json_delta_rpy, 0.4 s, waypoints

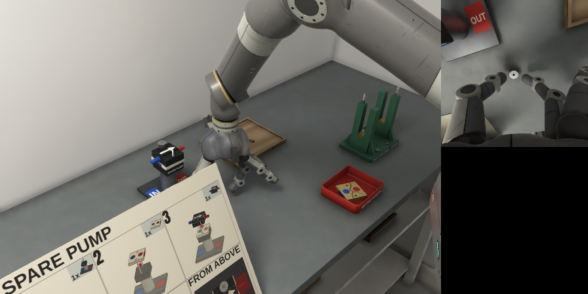R 584 -217 42, 0 0 -100, -77 -64 0, 31, tips 0 -29 176, 30 123 158, 0 25 178, -30 124 157. Base. Camera 346 670 803, 22 -79 -57, -96 -29 3

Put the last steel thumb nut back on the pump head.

{"arm": {"position": {"x": -0.5, "y": 0.2, "z": -16.1}, "rotation": {"roll": -0.1, "pitch": -0.1, "yaw": 0.0}, "grip": 0.21, "thumb": {"thumb_x": 0.0, "thumb_y": 0.4, "thumb_z": 0.0}, "index": {"index_x": 0.0, "index_y": 1.7, "index_z": -1.4}, "middle": {"middle_x": 0.0, "middle_y": 1.0, "middle_z": 0.0}, "ring": {"ring_x": 0.0, "ring_y": -0.5, "ring_z": 0.4}}, "base": {"forward": 0.1, "left": 0.0, "turn_left": 0.0}}
